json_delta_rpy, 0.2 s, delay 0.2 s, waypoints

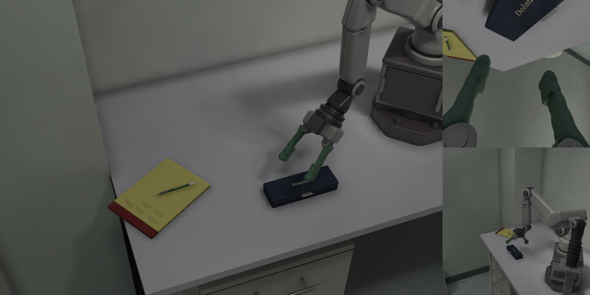R 413 -189 116, 63 -29 -72, 42 91 0, 68. Camera 1346 91 1125, -63 -32 -70, -44 90 -2

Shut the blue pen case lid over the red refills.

{"arm": {"position": {"x": 3.3, "y": -2.8, "z": 28.6}, "rotation": {"roll": 0.0, "pitch": 0.1, "yaw": -0.7}, "grip": 1.00}}
